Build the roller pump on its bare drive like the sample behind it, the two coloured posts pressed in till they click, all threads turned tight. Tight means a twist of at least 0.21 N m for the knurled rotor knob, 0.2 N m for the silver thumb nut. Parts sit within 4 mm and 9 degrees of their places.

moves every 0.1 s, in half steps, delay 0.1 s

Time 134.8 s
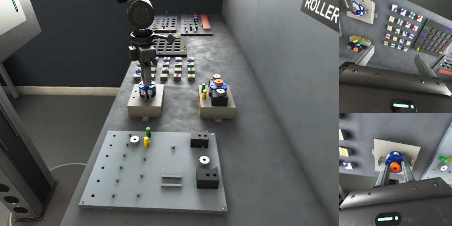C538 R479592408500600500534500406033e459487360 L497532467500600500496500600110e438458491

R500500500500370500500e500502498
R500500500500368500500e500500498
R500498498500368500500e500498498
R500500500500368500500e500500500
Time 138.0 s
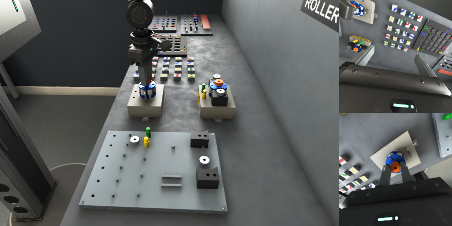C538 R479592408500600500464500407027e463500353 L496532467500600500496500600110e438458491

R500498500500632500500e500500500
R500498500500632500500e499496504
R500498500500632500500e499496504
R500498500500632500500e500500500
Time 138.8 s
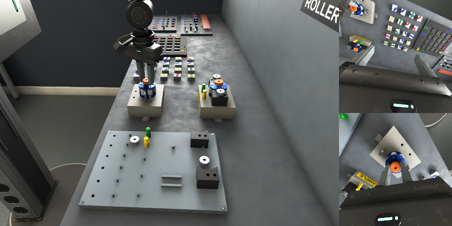C538 R479592408500600500423500563027e463500353 L497532467500600500496500600110e438458491

R500498500500584500500
R500498500500538500500
hold
hold
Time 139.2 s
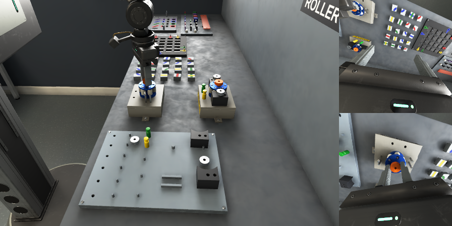C538 R479592408500600500461500592027e463501353 L497532467500600500496500600110e438458491

R500498500500500500510
R500498500500500500506
hold
hold
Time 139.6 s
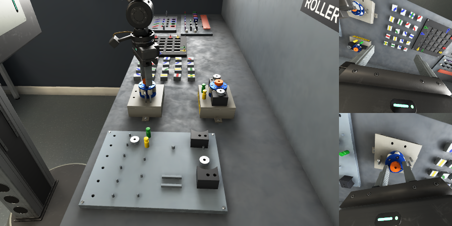C538 R480592408500600500461500592037e463501353 L497532467500600500496500600110e438458491

R498500500500492500500
R498500500500450500500
R498500500500404500500e494474509
R500500500500376500500
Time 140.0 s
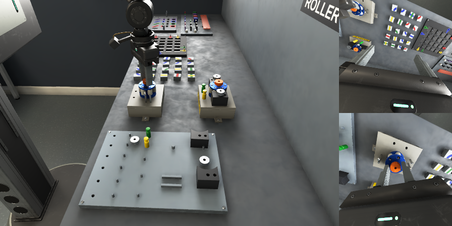C538 R479592408500600500443500582033e463501353 L497532467500600500496500600110e438458491

R500498500500370500500
R500500500500368500500e491470517
R500500500500368500500
R500500500500368500500
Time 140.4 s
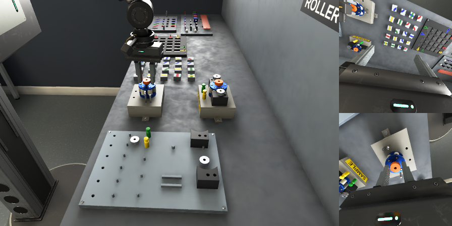C538 R479592408500600500400500510033e462495355 L497532467500600500496500600110e438458491

R498500500500368500500e486466518
R500498500500368500500
R500498500500368500500e492480511
R500498500500368500500
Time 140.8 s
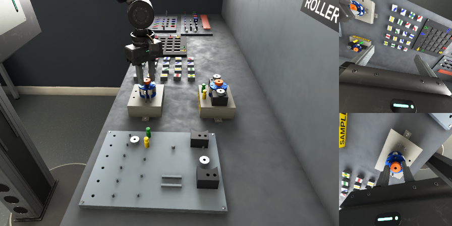C538 R479592408500600500423500436033e459488359 L497532467500600500496500600110e438458491

R500500498500368500500e498496500
R500500498500368500500e501502496
R498502500500368500500e503506494
R500500500502368500500e500500498
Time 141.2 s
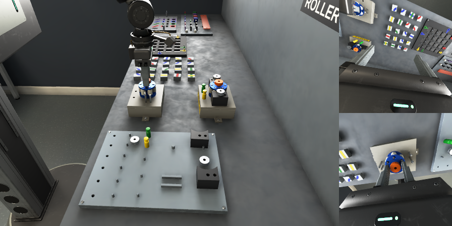C538 R479592408500600500512500401033e459487360 L497532467500600500496500600110e438458491

R500500500500370500500e500500498
R500498500500368500500e500500500
R500498502500368500500e500500500
R500500500500366500500e500502498
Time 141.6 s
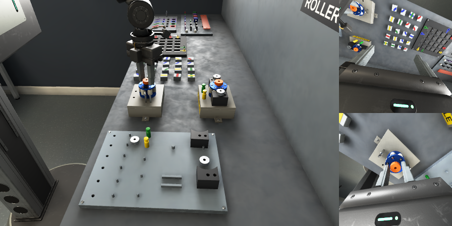C538 R479592408500600500578500437033e459487360 L497532467500600500496500600110e438458491

R500500500500370500500
R498500498500370500500e500498500
R498500500500370500500e503504496
R498500500500368500500
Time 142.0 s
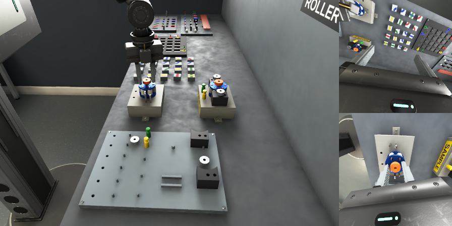C538 R479592408500600500595500532033e458486360 L497532467500600500496500600110e438458491

R500500500500376500500
R500498500500418500500
R500500500500464500500
hold
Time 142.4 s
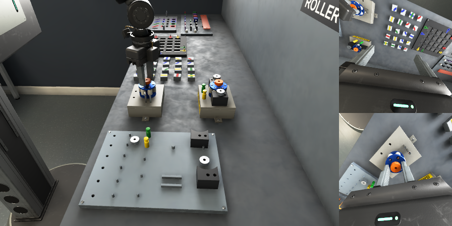C538 R479592408500600500553500585033e458485361 L497532467500600500496500600110e438458491

hold
hold
R500498500500500500467
hold
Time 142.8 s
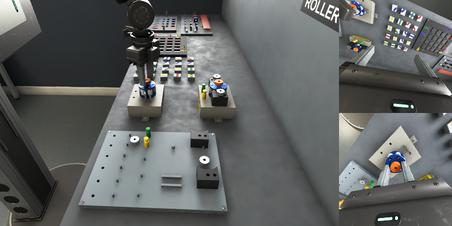C538 R479592408500600500552500586033e458485361 L497532467500600500496500600110e438458491

hold
hold
R500498500500528500500
R500498500500574500500
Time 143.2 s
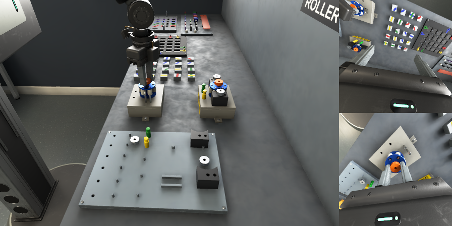C538 R479592408500600500551500586027e458485361 L497532467500600500496500600110e438458491

R500498500500612500500
R500498500500630500500
R500498500500632500500
R500498500500632500500
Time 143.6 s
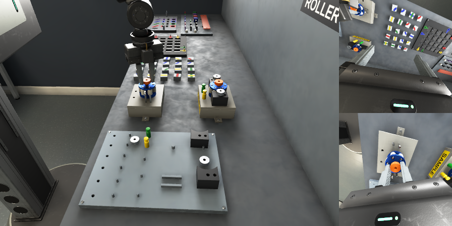C538 R479592408500600500596500528027e460489358 L497532467500600500496500600110e438458491

R500498500500632500500
R500498500502632500500
R500498500502632500500
R500498500500634500500
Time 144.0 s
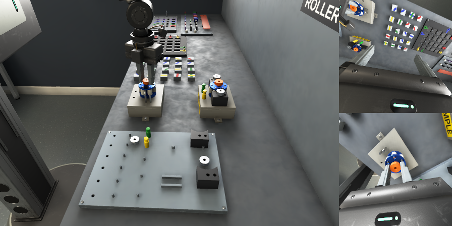C538 R479592408500600500582500443027e462496355 L497532467500600500496500600110e438458491

R500498500500634500500e505524493
R500498500500632500500e502510498
R500498500500630500500e500498502
R500498500500632500500e500498502
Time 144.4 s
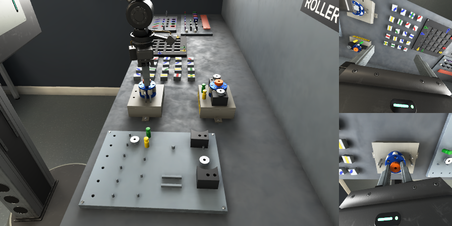C538 R479592408500600500507500400027e463501353 L497532467500600500496500600110e438458491

R500498500500632500500e498492500
R500498500500634500500
R500498500500630500500e500498502
R500498500500632500500e500498500
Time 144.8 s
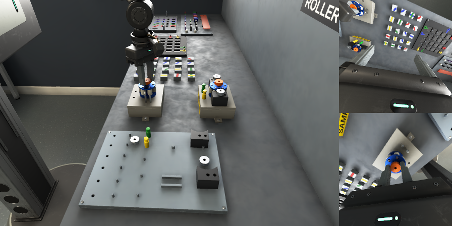C538 R479592408500600500427500432027e463500353 L497532467500600500496500600110e438458491

R500498500500632500500e498488502
R500498500500632500500
R500498500500630500500e500500500
R500498500500632500500e500498500
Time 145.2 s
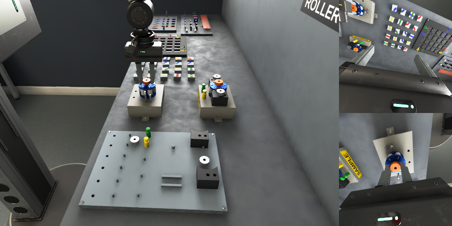C538 R479592408500600500401500513027e463500353 L497532467500600500496500600110e438458491

R500498500500634500500e500496502
R500498500500632500500
R500498500500604500500e502514498
R500498500500558500500
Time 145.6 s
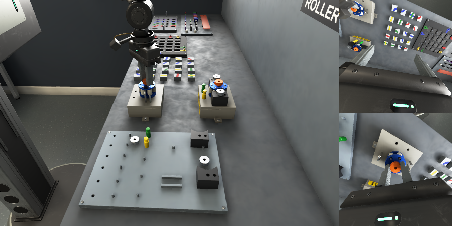C538 R479592408500600500447500585027e464501353 L497532467500600500496500600110e438458491

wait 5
R500496500
hold
hold
R500496500500500500510
R500496500500500500506
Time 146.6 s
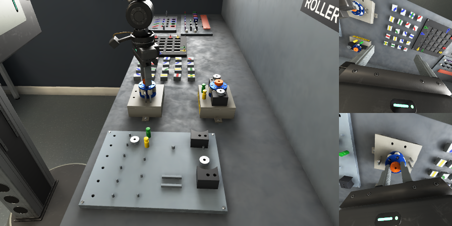C538 R479592408500600500461500592027e464502353 L497532467500600500496500600110e438458491

hold
hold
R498500500498474500500
R498500500498426500500
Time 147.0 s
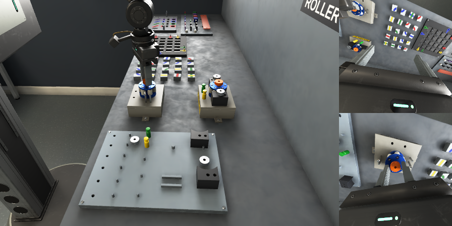C538 R479591408500600501461500592033e464502353 L496532467500600500496500600110e438458491

R500500500500386500500e494474509
R500500500500370500500
R500500500500368500500
R498500500500368500500e489464512
